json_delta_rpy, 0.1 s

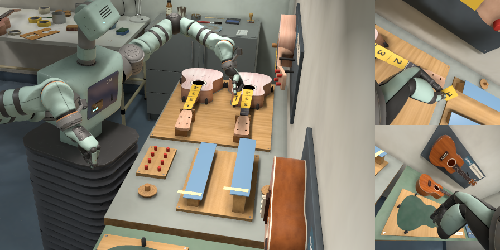R 381 -433 287, 0 0 -100, 97 -25 0, 0, tips 17 37 67, 15 39 104, 5 37 62. L 494 350 192, 27 -85 -45, -42 -52 74, 0, tips 13 -31 105, 14 -41 105, 6 -37 58. Base. Camera 1005 -1164 934, -38 79 -49, 90 44 2

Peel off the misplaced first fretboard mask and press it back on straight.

{"left": {"position": {"x": -2.5, "y": 9.7, "z": -4.0}, "rotation": {"roll": 1.4, "pitch": 2.4, "yaw": 2.1}}}
